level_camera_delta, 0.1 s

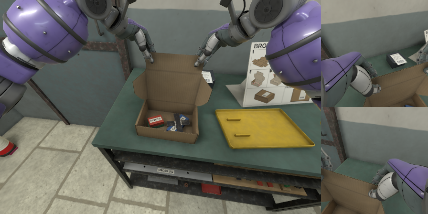R 127 199 409, -47 88 5, 17 4 99, 4, tips 15 36 125, 21 58 125, 4 52 125, -12 56 122. L -30 197 435, 46 88 -11, -17 -4 -99, 10, tips 15 -32 124, 21 -58 125, 4 -55 125, -12 -55 122. Base. Head 10 46. Camera 466, 0 72 69, 100 0 0

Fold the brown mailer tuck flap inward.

R500502501517500497496t500501500i500495500m500498500r500495500 L500501501518500497492t500496500i500505500m500504500r500503500
